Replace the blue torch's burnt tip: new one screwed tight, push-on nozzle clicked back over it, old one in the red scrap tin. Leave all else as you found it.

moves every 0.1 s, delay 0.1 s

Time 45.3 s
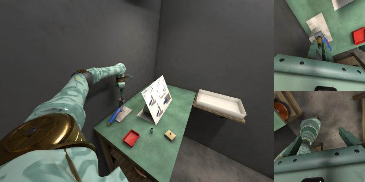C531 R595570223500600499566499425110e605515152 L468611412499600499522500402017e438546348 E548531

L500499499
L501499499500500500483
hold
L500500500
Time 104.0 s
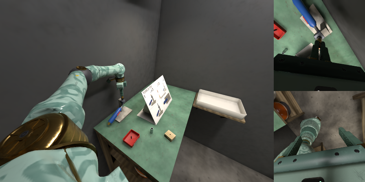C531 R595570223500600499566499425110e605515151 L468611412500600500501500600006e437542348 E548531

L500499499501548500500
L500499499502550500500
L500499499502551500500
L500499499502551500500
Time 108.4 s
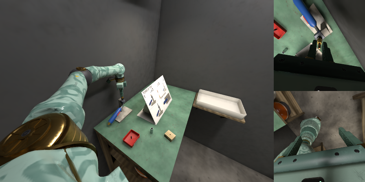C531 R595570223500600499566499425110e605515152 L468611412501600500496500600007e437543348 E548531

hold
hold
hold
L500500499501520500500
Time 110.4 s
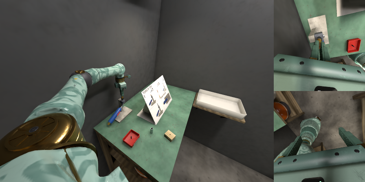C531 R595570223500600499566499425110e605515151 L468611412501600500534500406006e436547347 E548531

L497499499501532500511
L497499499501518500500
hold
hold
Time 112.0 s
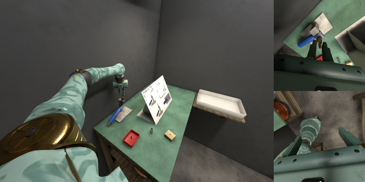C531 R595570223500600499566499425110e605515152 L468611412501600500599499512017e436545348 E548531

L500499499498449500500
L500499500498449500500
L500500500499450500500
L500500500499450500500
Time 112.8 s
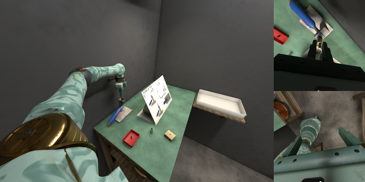C531 R595570223500600499566499425110e605515152 L468611412501600500506500600017e436543348 E548531

L500499500500494500500
hold
L499499500500500500483
L500500499
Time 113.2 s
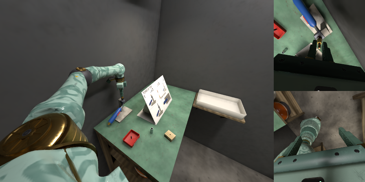C531 R595570223500600499566499425110e605515152 L468611412501600500496500600007e437543348 E548531

hold
hold
L500500499500504500500
L500500499501521500500e499498500
L500500499501539500500
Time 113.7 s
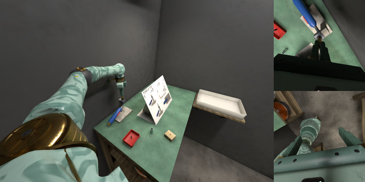C531 R595570223500600499566499425110e605515152 L468611412501600500501500600006e437543348 E548531

L500500499502549500500
L500500499502551500500
L500500499502551500500
L500500498502551500500
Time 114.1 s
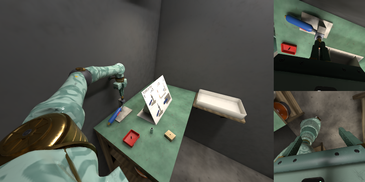C531 R595570223500600499566499425110e605515151 L468611412501600500557500582006e437544347 E548531

L500500498502551500500
L500500498502551500500e498501500
L499500498502551500500
L499500498502551499500
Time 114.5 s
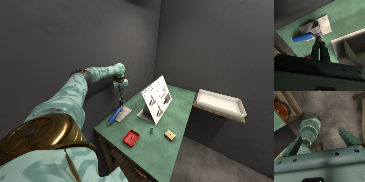C531 R595570223500600499566499425110e605515151 L468611412500600500597500523006e437544347 E548531

L499500498502551499500
L499500498501551499500
L498499498501551500500e499501500
L498499498501551500500
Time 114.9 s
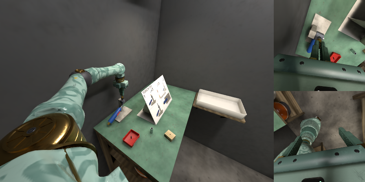C531 R595570223500600499566499425110e605515151 L468611412501600500588500452006e436545347 E548531

L498499498501552500500
L498499498501550500500
L497499499501542500500
L497499499501532500511
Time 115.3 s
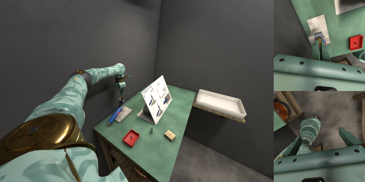C531 R595570223500600499566499425110e605515151 L469611412501600500526500403006e436547347 E548531

L497499499501518500500
L498499499500507500500
hold
L500500500500497500500
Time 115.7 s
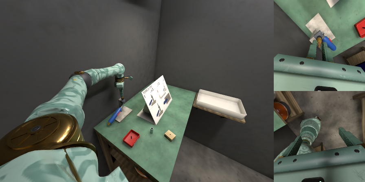C531 R595570223500600499566499425110e605515152 L468611412501600500503500400017e436547347 E548531

L500500500500484500500e499496499
L500500500499470500500
L500499500499464500500
L500500499499462500500
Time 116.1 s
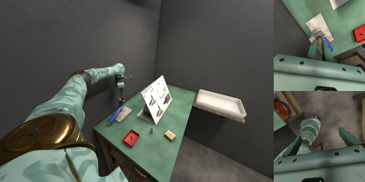C531 R595570223500600499566499425110e605515152 L468611412501600500532500405017e436546348 E548531

L500500499499461499500
L499499500499462499500
L499499500499466500500
L500499500499472500500
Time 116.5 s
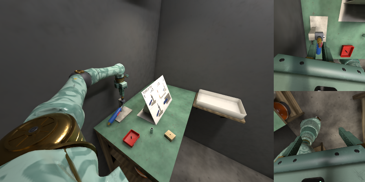C531 R595570223500600499566499425110e605515152 L468611412501600500577499436017e436546347 E548531

L501500499499484500500
L500500499500494500500
hold
L499499500500500500483
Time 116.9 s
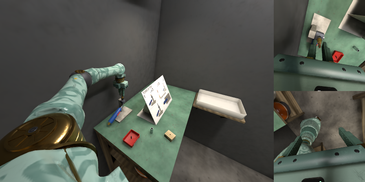C531 R595570223500600499566499425110e605515152 L468611412501600500588499453017e436546347 E548531

hold
hold
hold
L499499500500504499500
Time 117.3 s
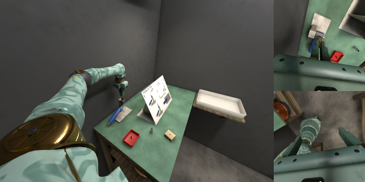C531 R595570223500600499566499425110e605515152 L468611412500600500589500453006e436546348 E548531

L499499500501523499500
L499499500501543500500e499499499
L500499500501544500500
L500499500501533500500
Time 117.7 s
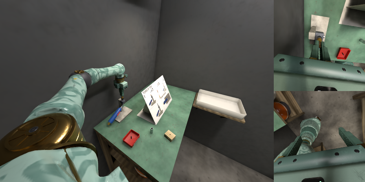C531 R595570223500600499566499425110e605515152 L468611412501600500570500428006e435546347 E548531

L500499500500519499500
hold
L499499500500501500500
hold
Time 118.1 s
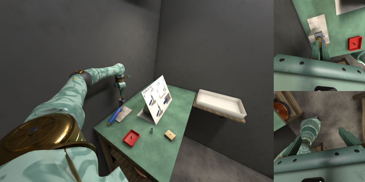C531 R595570223500600499566499425110e605515152 L468611412501600500544499410006e436546347 E548531

hold
L499499500500500500514
hold
hold
hold
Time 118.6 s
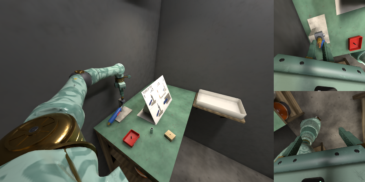C531 R595570223500600499566499425110e605515152 L468611412501600500544500410020e436546347 E548531

L501498499
L501490499
L500481499
L501473497500501500500
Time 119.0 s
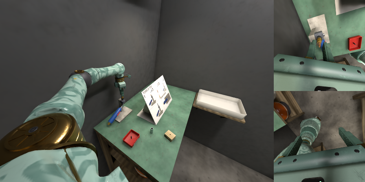C531 R595570223500600499566499425110e605515151 L468610412501600500544500410020e435546347 E548531

L506471494500503500500
L517479484500507500500
L528491474500511501509
L534503467500514501500
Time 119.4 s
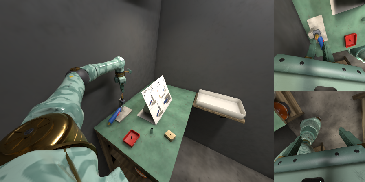C531 R595570223500600499566499425110e605515152 L471599409501600500540500408020e433543347 E548531

L536511463500515500511
L537516460499515500500e499500500
L535519459499515500507
L535521460499514500500
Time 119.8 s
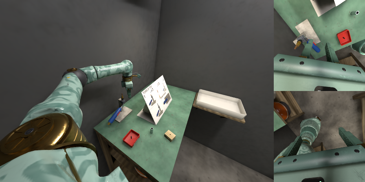C531 R595570223500600499566499425110e605515152 L488603392500600501517501402045e432543346 E548531

L534524461499514500500
L535526464500514500500
L536529467500515500500
L537530470499516500500
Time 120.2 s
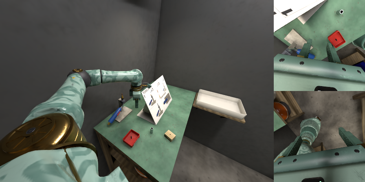C531 R595570223500600499566499425110e605515152 L500612379500600501500501400045e436545347 E548531

L537530472499517499500
L537531474500516499500e534510506
L536533476500516500500
L530535482500513500500
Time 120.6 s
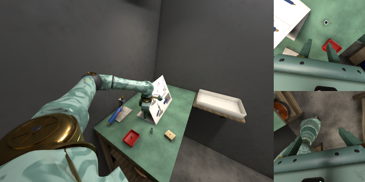C531 R595570223500600499566499425110e605515152 L516625366500600500476500403045e448549350 E548531

L521536487500509499500
L511531493501505499500
L503522498
L500511500
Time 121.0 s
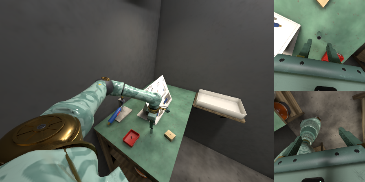C531 R595570223500600499566499425110e605515151 L526641360500600500462500408045e460557350 E548531

L500503500
hold
hold
hold
L499507500
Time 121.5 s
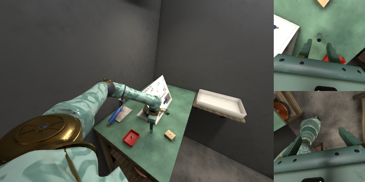C531 R595570223500600499566499425110e605515151 L526643360500600500462500408045e460558350 E548531

L500514501
L500521501
L500524501
L499524500
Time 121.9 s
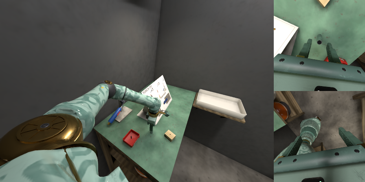C531 R595570223500600499566499425110e605515151 L526649361500600500462500408045e462562349 E548531

L499520500
L499516500
L500511500
L500507500
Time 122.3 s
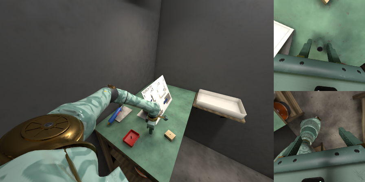C531 R595570223500600499566499425110e605515151 L525658361500600500462500408045e464566348 E548531

L500502500
L500499499500500501500
L500499499500500501460
L500500500500500500460
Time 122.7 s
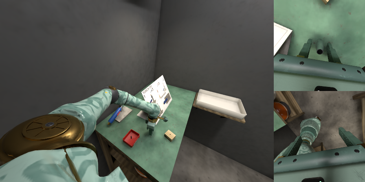C531 R595570223500600499566499425110e605515151 L526659361499600500462500408042e465566348 E548531

L499500500500500500474
hold
hold
hold
L500494500
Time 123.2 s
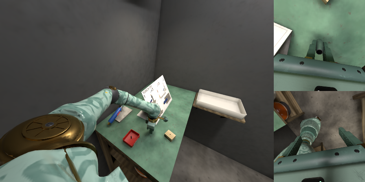C531 R595570223500600499566499425110e605515152 L525659361499600500462500408020e465566348 E548531

L500488500
L500482500
L500480499
L500482499
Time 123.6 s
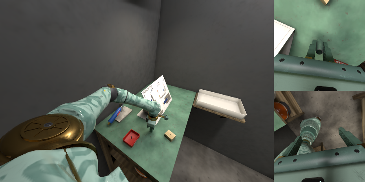C531 R595570223500600499566499425110e605515151 L526652361499600500462500408020e463563349 E548531

L500486500
L500492500
hold
hold
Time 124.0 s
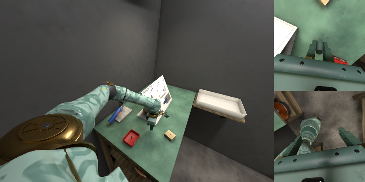C531 R595570223500600499566499425110e605515151 L526649361499600500462500408020e462561349 E548531

hold
L493494502500497500500
L485488505500493500500
L475480510500488500500
L468474513500485500500e466481500
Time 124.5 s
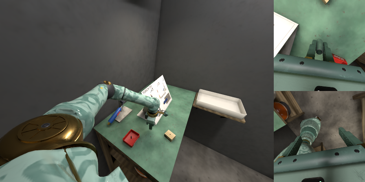C531 R595570223500600499566499425110e605515151 L522645362499600500468500405020e455558350 E548531

L463469516500484500500e464478499
L462467518499484500500
L462466521499484500500
L464466524500484500500
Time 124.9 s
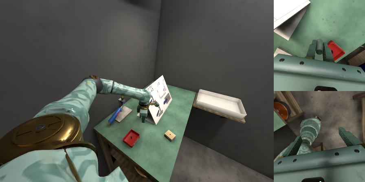C531 R595570223500600499566499425110e605515152 L507633369500600500491500400020e440551348 E548531

L466465527500485500500
L469464528500487500500
L471463530499489501500
L474464532499490501500
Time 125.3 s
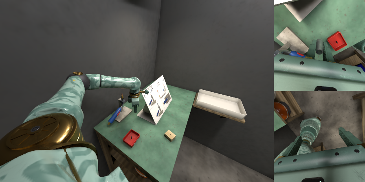C531 R595570223500600499566499425110e605515152 L493618381501600500511500401020e431546346 E548531

L475464533500491500500
L476463533501492500500
L476463533501494500500
L475463533500496500500
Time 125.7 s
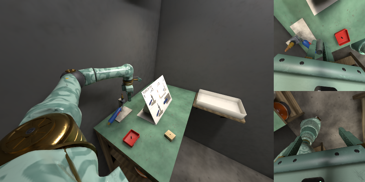C531 R595570223500600499566499425110e605515151 L483602395501600500524500403020e430543345 E548531

L474466531500497501500
L474470530
L476481526
L481494520501500500500
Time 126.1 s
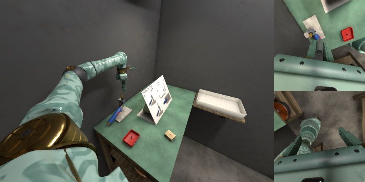C531 R595570223500600499566499425110e605515151 L472589408501600499528499404020e434540347 E548531

L489506512
L496512506
L499510502
hold
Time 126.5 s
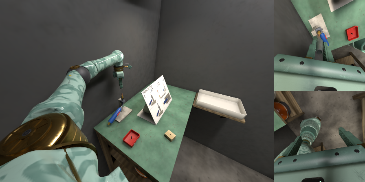C531 R595570223500600499566499425110e605515151 L468592412500600500528500404020e436541347 E548531

L500500499
hold
L500501499
L500508500
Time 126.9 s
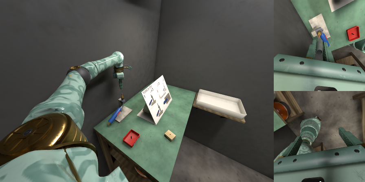C531 R595570223500600499566499425110e605515152 L468592412500600500528500404020e435542347 E548531

L500515500500500501500e501501501
L500521500
L500524500500500501500
L500525499
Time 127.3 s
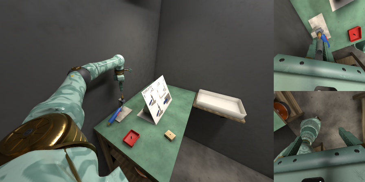C531 R595570223500600499566499425110e605515152 L468598412499600500528500404020e436543347 E548531

L500522500
L499518500
L499514499
L500511499
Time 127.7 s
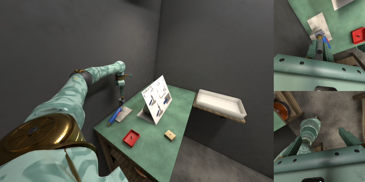C531 R595570223500600499566499425110e605515151 L468608412499600500528500404020e436546348 E548531

L500509500
L500505500
hold
hold
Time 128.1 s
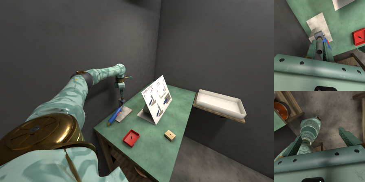C531 R595570223500600499566499425110e605515152 L468612412499600500527500404020e437547348 E548531

hold
L499503499
L499506499
L499507500
L499508500
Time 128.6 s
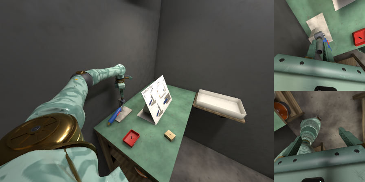C531 R595570223500600499566499425110e605515152 L468613412499600500528500404020e436547348 E548531

L498508499
L498510500
hold
hold
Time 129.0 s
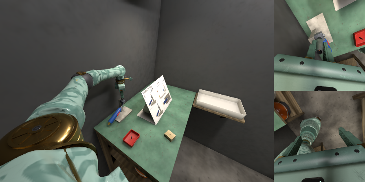C531 R595570223500600499566499425110e605515152 L468615413499600500527500404020e437548348 E548531

hold
L498501499
L498498499
L498497499
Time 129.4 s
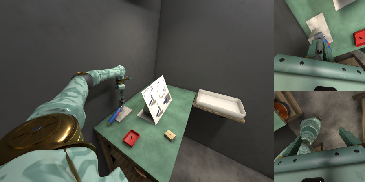C531 R595570223500600499566499425110e605515151 L468615412499600500527500404020e437548347 E548531

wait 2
L499498499
L499499499500499501530
hold
L499500500500500500500
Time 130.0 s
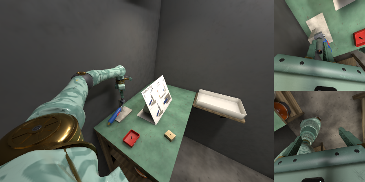C531 R595570223500600499566499425110e605515151 L468615412499600500528500404026e437548348 E548531

L500500500
L500499500
L500491500
L500482499
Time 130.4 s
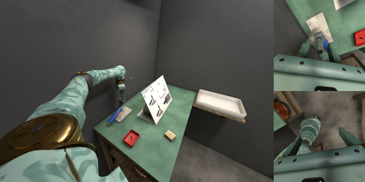C531 R595570223500600499566499425110e605515151 L468615412499600500528500404050e437548348 E548531

L500473499
L500469498
L504469494500498500500
L508473488500497500500
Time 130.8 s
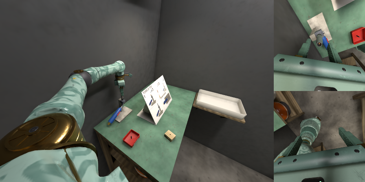C531 R595570223500600499566499425110e605515152 L468605412499600500528500404050e435545347 E548531

L512480480499496500500
L512485473499496500500
L503483473499499500500
L492478476500502499500
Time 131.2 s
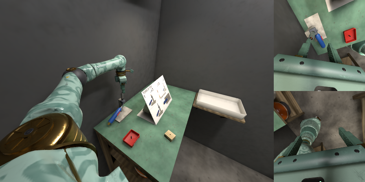C531 R595570223500600499566499425110e605515152 L472596404499600500533501406050e430543345 E548531

L488476475500503499500
L488477472499503499500
L490482476499503500500
L492489484499502500500
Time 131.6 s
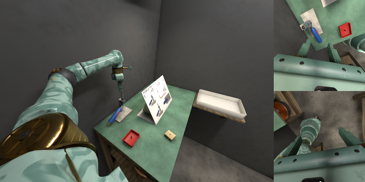C531 R595570223500600499566499425110e605515152 L468585393500600501529501404050e418542339 E548531

L496495492
L498499497
hold
hold
